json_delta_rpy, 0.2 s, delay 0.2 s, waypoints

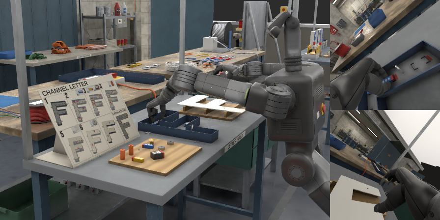R 489 -396 159, 60 -22 -77, 72 -26 64, 86, tips 15 -4 124, 21 98 125, 4 97 125, -12 98 122, -28 98 106. L 652 -11 11, 2 -1 -100, -100 -3 -2, 6, tips 15 -31 124, 16 -60 125, 7 -45 63, -11 -43 56, -22 -42 51. Base. Camera -293 1635 566, 46 -85 -25, -88 -48 1

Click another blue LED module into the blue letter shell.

{"right": {"position": {"x": 1.2, "y": 0.6, "z": -1.6}, "rotation": {"roll": 0.4, "pitch": -0.2, "yaw": -0.1}, "grip": 0.89, "thumb": {"thumb_x": 0.2, "thumb_y": -0.3, "thumb_z": -0.3}, "index": {"index_x": -0.1, "index_y": -0.3, "index_z": -0.4}, "middle": {"middle_x": 0.0, "middle_y": -0.3, "middle_z": 0.0}, "ring": {"ring_x": 0.0, "ring_y": 0.4, "ring_z": 0.1}, "little": {"little_x": 0.0, "little_y": -0.2, "little_z": 0.1}}, "left": {"position": {"x": 0.0, "y": 0.0, "z": 15.0}, "rotation": {"roll": 0.3, "pitch": 0.3, "yaw": -0.8}, "grip": 0.00, "thumb": {"thumb_x": 0.9, "thumb_y": -7.2, "thumb_z": -1.5}, "index": {"index_x": 0.0, "index_y": 5.8, "index_z": -1.6}, "middle": {"middle_x": 0.0, "middle_y": 2.0, "middle_z": 10.0}, "ring": {"ring_x": 1.0, "ring_y": 3.0, "ring_z": 9.0}, "little": {"little_x": 1.0, "little_y": 3.0, "little_z": 8.0}}, "base": {"forward": -0.1, "left": 0.1, "turn_left": 0.0}}
